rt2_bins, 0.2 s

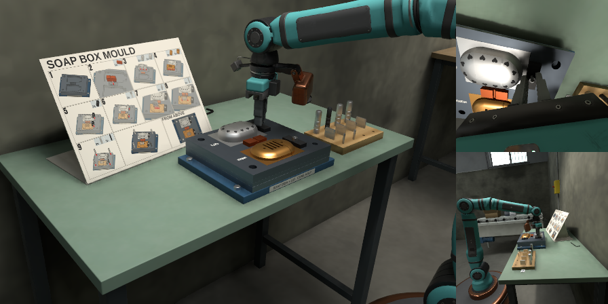R 632 55 910, 0 0 -100, 33 -94 0, 17. Camera -72 929 1332, 62 -66 -42, -72 -69 3

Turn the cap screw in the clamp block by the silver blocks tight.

0 128 128 128 128 128 208 216
